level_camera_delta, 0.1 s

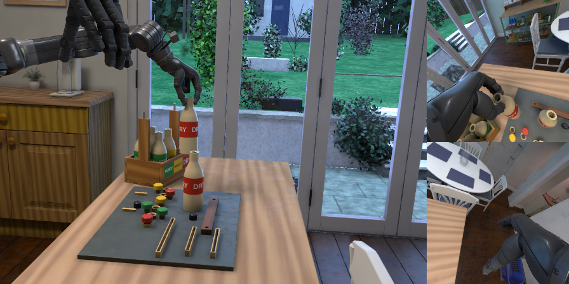R -170 34 660, 0 100 0, 85 0 -53, 96, tips 15 -12 123, 21 106 124, 4 106 125, -13 107 122, -28 104 102. L -65 191 1358, 17 97 -20, -77 0 -63, 17, tips 15 -30 124, 24 -60 125, 7 -63 125, -10 -41 56, -22 -41 51. Base. Camera 494, 1 23 97, 100 -4 0

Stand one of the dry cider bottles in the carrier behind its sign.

R500500501t500500500 L491473548500482500485t503477492i498511496m499512495r500498499l500500499 B500500500
